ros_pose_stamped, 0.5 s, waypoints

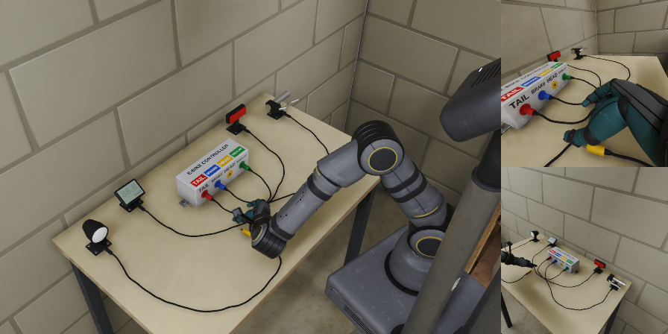R 434 248 67, 74 22 -63, 29 -96 0, 31, tips 13 9 105, 13 69 106, 6 37 62. Base. Camera -270 753 1067, 58 -43 -69, -59 -81 1
pose: {position: {x: 0.4339, y: 0.2477, z: 0.0667}, orientation: {x: -0.893, y: -0.131, z: -0.426, w: 0.062}}
gripper: {position: 0.0310}
thumb: {thumb_x: 0.0129, thumb_y: 0.0093, thumb_z: 0.1046}
index: {index_x: 0.0127, index_y: 0.0692, index_z: 0.1055}
middle: {middle_x: 0.0057, middle_y: 0.0366, middle_z: 0.0619}
base: {forward: 0.0000, left: 0.0000, turn_left: 0.000}

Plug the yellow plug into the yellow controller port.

pose: {position: {x: 0.3568, y: 0.2299, z: 0.0500}, orientation: {x: -0.890, y: -0.157, z: -0.421, w: 0.074}}
gripper: {position: 0.0311}
thumb: {thumb_x: 0.0133, thumb_y: 0.0092, thumb_z: 0.1045}
index: {index_x: 0.0128, index_y: 0.0686, index_z: 0.1054}
middle: {middle_x: 0.0057, middle_y: 0.0367, middle_z: 0.0621}
